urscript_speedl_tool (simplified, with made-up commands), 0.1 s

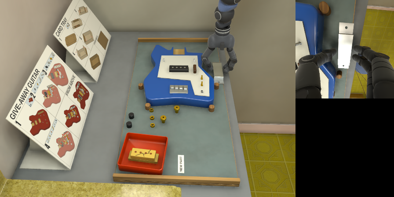R 279 867 1157, 1 100 -1, 100 -1 -7, 48, tips 0 -36 176, 15 35 178, -15 34 178. Base. Camera 911, -3 67 74, 100 5 0

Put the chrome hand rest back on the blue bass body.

speedl(in_tool([-0.004, -0.003, 0.020, 0.00, 0.00, 0.00]), a=5)
rq_move(175)
set_thumb([0.000, 0.000, 0.000])
set_index([0.000, 0.000, 0.000])
set_middle([0.000, 0.000, 0.000])
set_base([0.000, 0.000, 0.00])
